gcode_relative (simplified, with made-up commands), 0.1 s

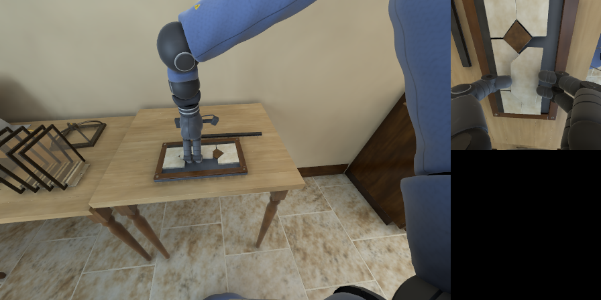R 601 44 54, 8 0 -100, -99 9 -8, 45, tips 0 -36 160, 15 31 161, -15 31 160. Base. Head -6 43. Camera 138 -13 485, 73 -8 -68, -11 -99 0

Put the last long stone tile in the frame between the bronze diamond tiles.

G91 G1 X-4.9 Y-4.5 Z-4.8 A-0.2 B-0.2 C1.5 S29.8
